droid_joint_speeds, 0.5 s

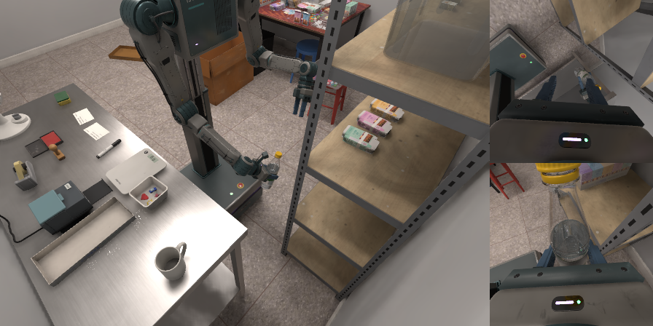R joints 3 -7 70 44 -62 -90, 500 -32 742, 25 70 -67, 95 -32 1, 56. L joints -7 19 111 48 -86 -115, 440 233 915, 21 -50 -84, 77 -44 45, 58. Torso joints 916. Camera 957 -681 1740, -46 46 -76, 73 68 -3

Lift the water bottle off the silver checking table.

[0.31, -0.12, -0.69, -0.09, 0.07, -0.37, 0.53, 0.30, -0.54, -0.38, -0.65, -0.29, -0.83, 0.47, 0.000]
